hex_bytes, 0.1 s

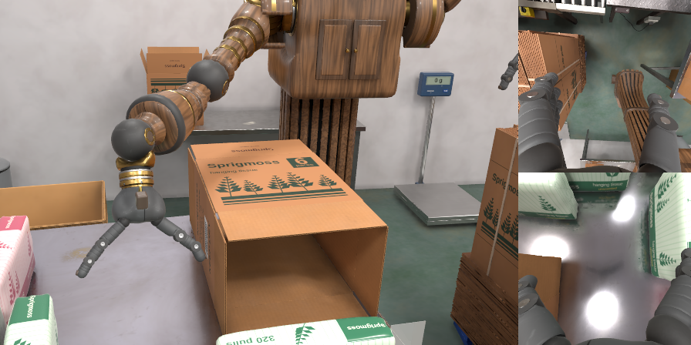R -187 498 785, 13 87 -48, -93 -5 -36, 126, tips 0 -102 125, 23 102 129, 0 102 129, -23 102 129. L 673 248 1272, 0 100 0, -99 0 -17, 126, tips 0 76 145, 23 -74 147, 0 -74 147, -23 -74 147. Camera 669, 1 37 93, 100 -3 0

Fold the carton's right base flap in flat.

81A76D84A8338147E10008008008008008008008008008008008008007EA7F57FF8008007FE000800800800800800800800800800800800800
